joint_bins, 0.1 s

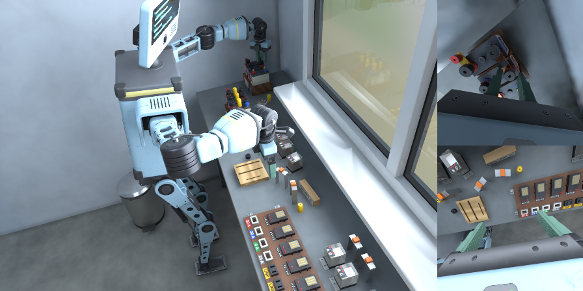R joints 1 109 8 119 107 -80 30, 332 -436 250, 0 1 -100, 0 -100 -1, 110. L joints 101 34 -104 32 -78 85 -139, 605 456 166, 0 0 -100, 69 -73 0, 32. Torso joints 512. Base. Camera 97 -1275 1113, 7 76 -65, 96 -22 -15

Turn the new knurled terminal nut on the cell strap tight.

128 128 128 128 128 128 128 255 128 129 128 129 128 128 129 89 128 128 128 128
